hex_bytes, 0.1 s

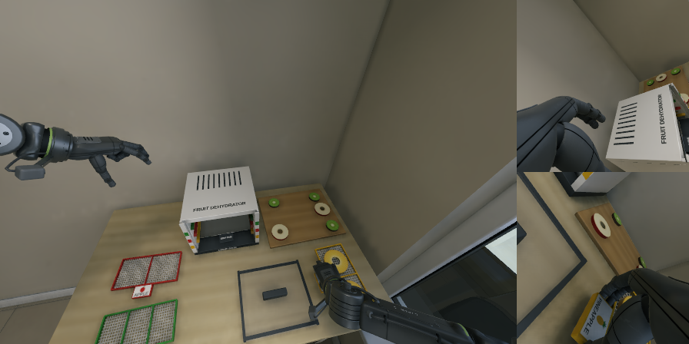R 213 673 213, 25 97 5, -18 0 98, 52, tips 13 7 105, 20 71 106, 6 71 106, -9 35 47, -18 35 43. L -311 296 334, 15 98 15, -68 21 -70, 77, tips 13 6 104, 20 -84 105, 5 -84 105, -8 -33 55, -18 -33 50. Base. Camera 718, 0 67 75, 100 0 0

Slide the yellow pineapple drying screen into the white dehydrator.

8008008008008008008A18008008008008008008008008008008008008008008008008008008008008000C8800800800800800800800800800800800800800800800800800800
